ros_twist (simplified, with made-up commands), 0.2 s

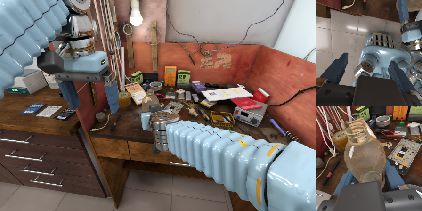R 486 100 73, 83 34 -43, 38 -93 0, 63. L 321 208 213, 0 0 -100, 0 -100 0, 94. Camera 59 13 408, 82 11 -57, 14 -99 0

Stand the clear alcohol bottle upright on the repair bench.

right_twist: {linear: {x: 0.000, y: -0.001, z: -0.003}, angular: {x: 0.00, y: 0.00, z: 0.00}}
right_gripper: {position: 0.057}
left_twist: {linear: {x: 0.000, y: 0.000, z: 0.000}, angular: {x: 0.00, y: 0.00, z: 0.00}}
left_gripper: {position: 0.094}
